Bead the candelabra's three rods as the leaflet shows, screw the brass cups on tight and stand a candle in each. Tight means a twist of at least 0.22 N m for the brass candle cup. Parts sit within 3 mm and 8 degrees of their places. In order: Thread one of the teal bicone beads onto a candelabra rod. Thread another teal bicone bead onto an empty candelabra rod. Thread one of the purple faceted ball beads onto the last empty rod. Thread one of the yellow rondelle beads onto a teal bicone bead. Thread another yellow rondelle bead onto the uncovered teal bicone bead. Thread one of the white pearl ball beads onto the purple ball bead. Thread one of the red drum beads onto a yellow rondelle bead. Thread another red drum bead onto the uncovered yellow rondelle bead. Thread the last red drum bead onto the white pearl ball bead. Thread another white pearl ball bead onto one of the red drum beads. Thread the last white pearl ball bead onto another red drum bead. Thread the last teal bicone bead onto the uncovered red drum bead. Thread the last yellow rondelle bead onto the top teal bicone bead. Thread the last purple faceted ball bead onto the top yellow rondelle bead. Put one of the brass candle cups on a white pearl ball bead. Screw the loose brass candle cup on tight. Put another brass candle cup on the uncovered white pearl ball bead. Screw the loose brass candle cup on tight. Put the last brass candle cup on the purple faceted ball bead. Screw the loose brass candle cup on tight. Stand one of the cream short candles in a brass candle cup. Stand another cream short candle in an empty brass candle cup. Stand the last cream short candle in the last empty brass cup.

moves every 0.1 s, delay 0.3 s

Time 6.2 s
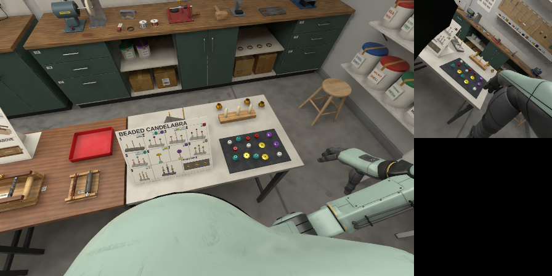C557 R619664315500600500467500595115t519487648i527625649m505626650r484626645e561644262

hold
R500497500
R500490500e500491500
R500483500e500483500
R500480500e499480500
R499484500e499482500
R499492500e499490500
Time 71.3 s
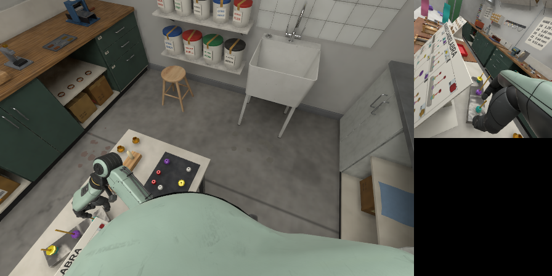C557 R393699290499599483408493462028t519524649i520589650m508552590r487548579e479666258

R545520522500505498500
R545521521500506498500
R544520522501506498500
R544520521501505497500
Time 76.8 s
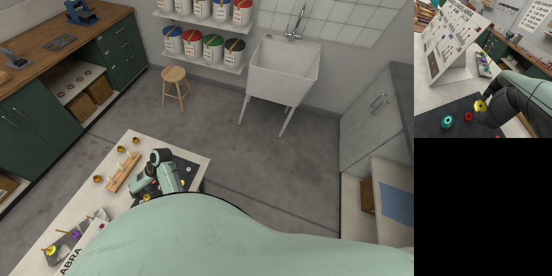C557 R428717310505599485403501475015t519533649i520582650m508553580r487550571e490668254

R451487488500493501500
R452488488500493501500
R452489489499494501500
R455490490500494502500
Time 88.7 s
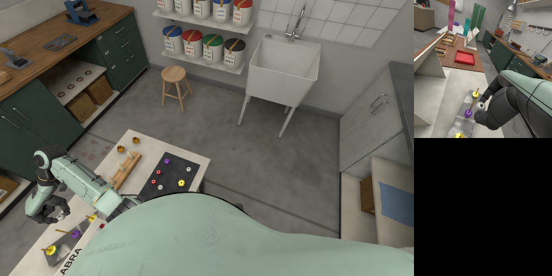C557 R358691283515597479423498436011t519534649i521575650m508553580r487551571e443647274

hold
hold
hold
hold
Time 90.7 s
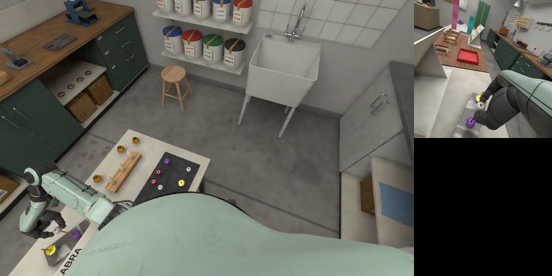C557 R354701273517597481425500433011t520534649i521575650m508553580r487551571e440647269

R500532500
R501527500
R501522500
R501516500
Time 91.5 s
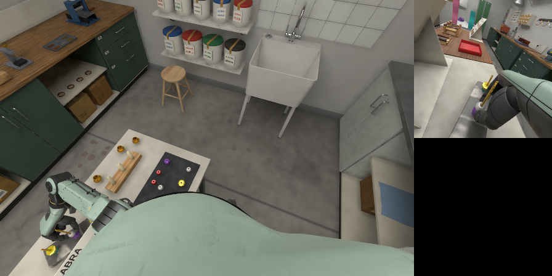C557 R355724273517596480425500433011t520535649i521576650m508553580r487551571e437644271

R500500500t500499500
Rt500499500i500501500
Rt501497500i500503500
Rt500495500i499506500m500500502r500499502
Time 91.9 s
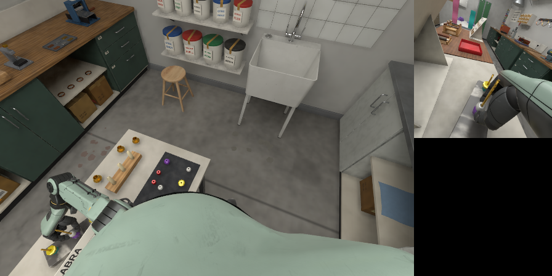C557 R355724273517597481425500433013t520534649i521577651m508553580r487551571e437644271

Rt500497500i499504499m500499506r500498505
Rt499499500r500499506
Rm500500506r500499505
Rm500500503
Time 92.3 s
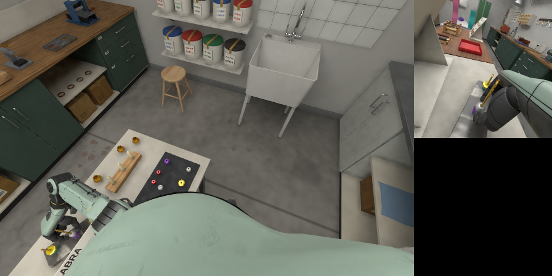C557 R354724273517597481425500433019t520529649i520582650m508553583r487549574e437644271

Rm499500503r500500502
Rr500500501
Rm500500501r500500501
R500499500
R500493500
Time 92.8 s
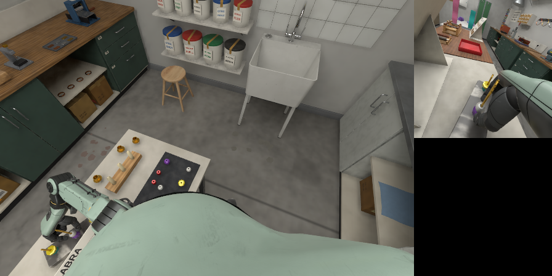C557 R354724273517597481425500433019t519529649i520583650m508552589r487549579e437644271

R500484500
R500475500
R501467500i500501500
R501460500
R500456500
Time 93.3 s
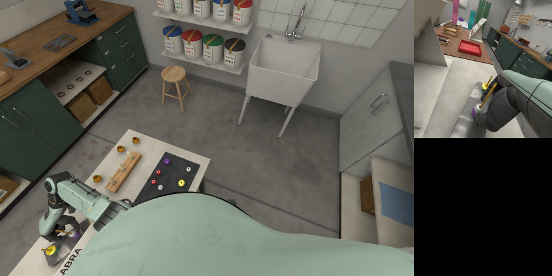C557 R354721273517597481425500434019t519529649i520583650m508552589r487549580e439645270

R500459500
R501464500
R504472504
R508479510499501500500
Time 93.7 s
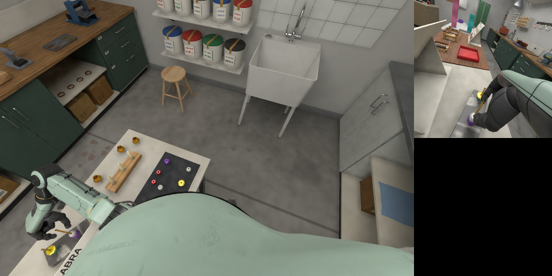C557 R354704273516597481425500434019t519529649i520583650m508552589r487549580e441648269

R516488519499503500500
R523495526500503500500
R529502532500503500500
R533507536500504501500
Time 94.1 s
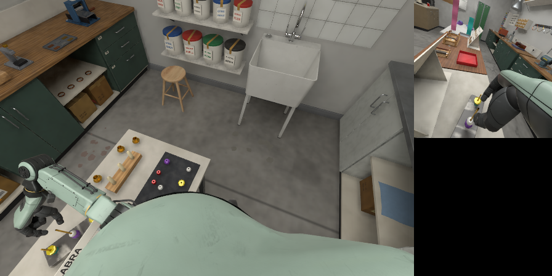C557 R356691275516597481425500434019t519529649i520583650m508552589r487549580e442648270

R534511537500504501500
R534513537501503500500
R535515537501503500500
R535516536501503500500
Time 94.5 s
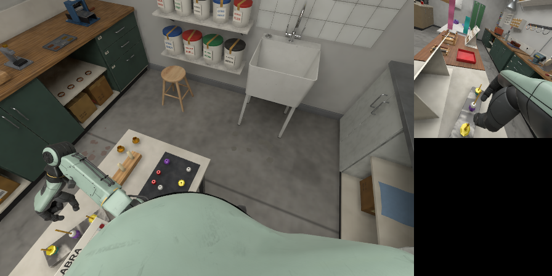C557 R370691291513597480420498439019t519530649i520583650m508552589r487549580e453653275

R534517535501503500500
R534517534502503500500
R535518534502502500500
R535518534501502500500
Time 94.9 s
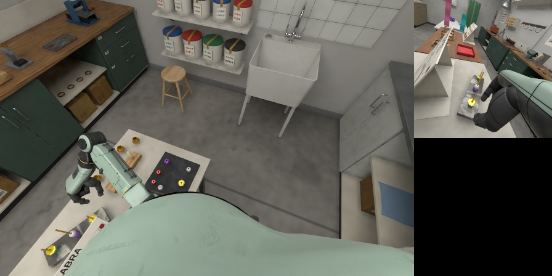C557 R384697305511597480418498443019t519530649i520583650m508552589r487549580e460655278

R535518534501503500500
R535518534502503500500
R536519533502502499500
R536519532502502499500
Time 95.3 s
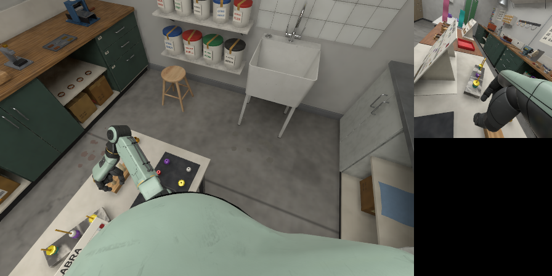C557 R399705321509598481416498447019t519530649i520583650m508552589r487549580e467655283

R536518532502502500500
R535517531503502500500
R532516527503503500500
R528514523
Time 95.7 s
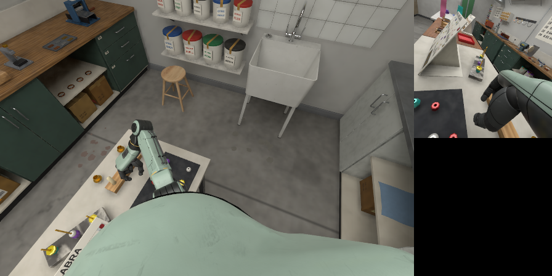C557 R415714336509598482413498450019t519530649i520583650m508552589r487549580e473654289

R522512519502502500500
R517509515
R512507510
R507504506501501499500
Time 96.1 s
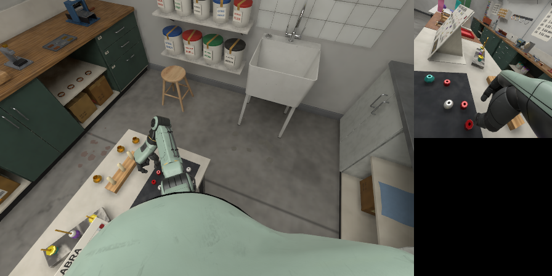C557 R430721348507598484412499453019t519530649i520583650m508552589r487549580e478651296

hold
R501500500501500500500
hold
hold
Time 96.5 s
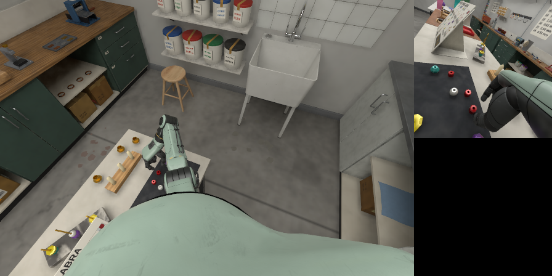C557 R436724353507599485411500455019t519530649i520583650m508552589r487549580e480649300

hold
R498504496
R497509492
R497515491
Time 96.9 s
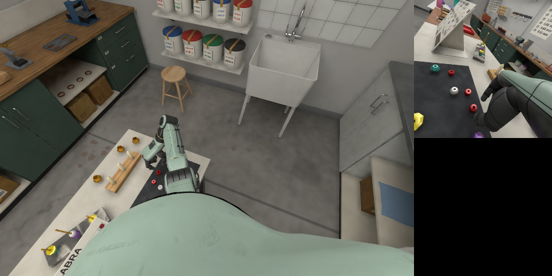C557 R436724353507599486411500455019t519530649i520583650m508552589r487549580e480649299

R498519493
R499520496
R499517499
R500512500
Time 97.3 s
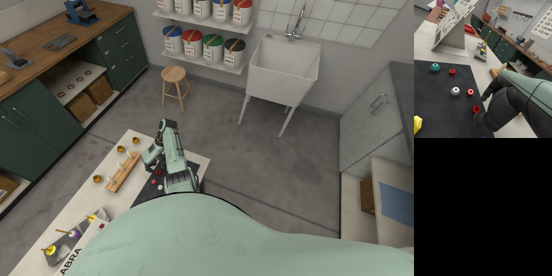C557 R435731350507599486411500455019t519530649i520583650m508552589r487549580e479650298

R500508501
hold
hold
R500500499
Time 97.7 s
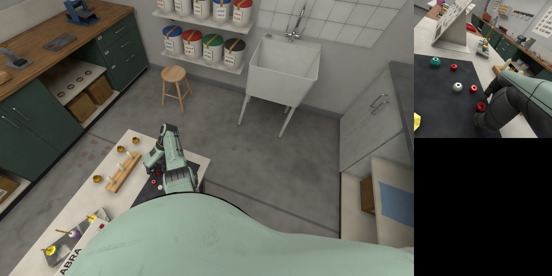C557 R435736349507599486411500455019t519530649i520583650m508552589r487549580e479648300

Rt500502500
Rt500505500i500496500
Rt500505500
Rt500505500i500496500
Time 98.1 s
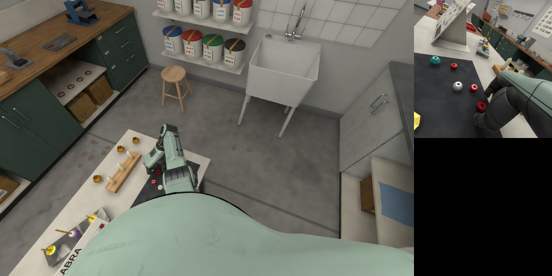C557 R434737350507599486411500455019t519530649i520583650m508552589r487549580e479648300

Rt500504500i500496500
Rt500504500i500496500
Rt500504500i500496500
Rt500504500i501496500
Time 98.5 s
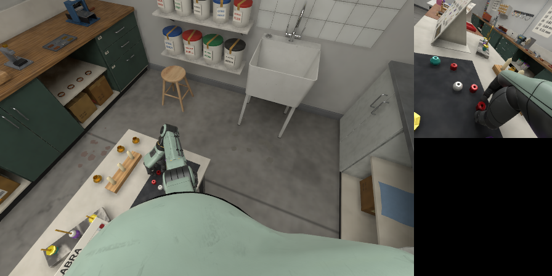C557 R434737350507599486411500455011t519535649i520579650m508552589r487549580e479648300

Rt500503499i500497499r500500499
Rt500504498i500496498m500500497r500500497
Rm500500496r500500496
Rt501506499i501494499
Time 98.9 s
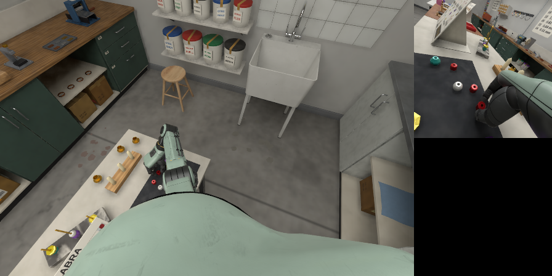C557 R434737350507599486411500455007t519538649i521577650m508552589r487549580e479648300

Rm500500496r500500497
Rm500500496r500500497
hold
R500499500m500501497r500501498
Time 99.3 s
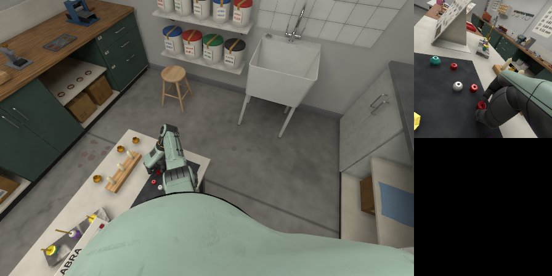C557 R434737350507599486411500455006t519538648i521576650m508552585r487549576e479648300

R500492500
R499485500
R494480497500499500500
R487476494
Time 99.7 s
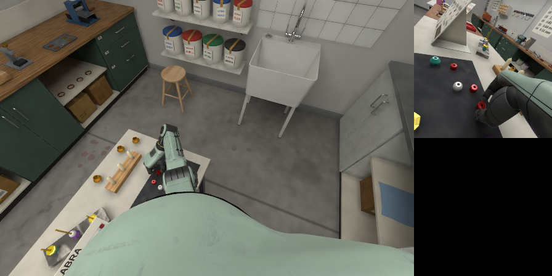C557 R434735350507599486411500455007t519538649i521576650m508553581r487549572e479649299

R476476489500498499500
R466477484500497499500
R460479479499496500500
R458481477499496500500
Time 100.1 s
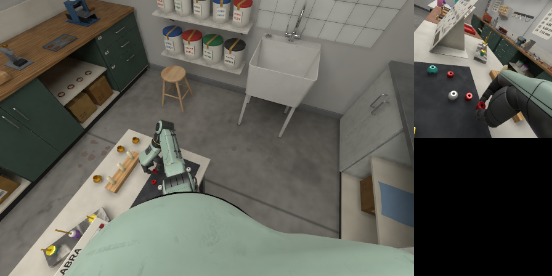C557 R428725347508599487412501453007t519538649i521576650m508553580r487550572e477652294

R457483476500497500500
R457485475500497500500
R457486473500497500500
R458487472500497501500
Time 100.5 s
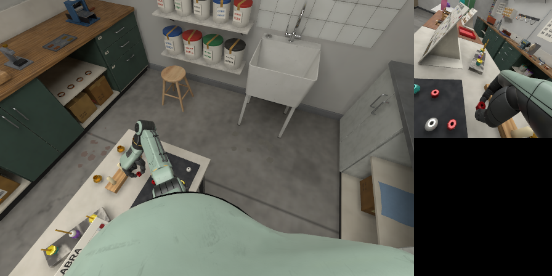C557 R413718338509599487414501448007t519538649i521576650m508553580r487550572e472652291

R459489471500497501500
R459489470499497501500
R459490469499497501500
R460491468500497500500
